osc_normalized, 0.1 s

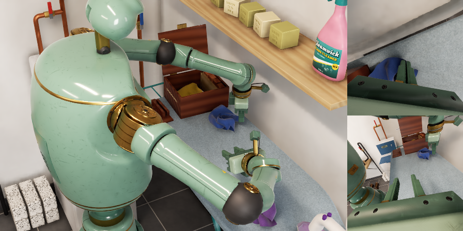R 383 -143 1017, 1 93 -37, 100 -2 -1, 32. L 579 113 924, 11 8 -99, -53 -84 -13, 2. Base. Camera -268 -1173 2016, 33 75 -58, 91 -41 -1

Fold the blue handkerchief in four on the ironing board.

[0.000, 0.000, 0.000, 0.000, 0.000, 0.000, 0.42, -0.015, -0.010, 0.024, -0.045, 0.013, -0.053, 1.00, 0.000, 0.000, 0.000]
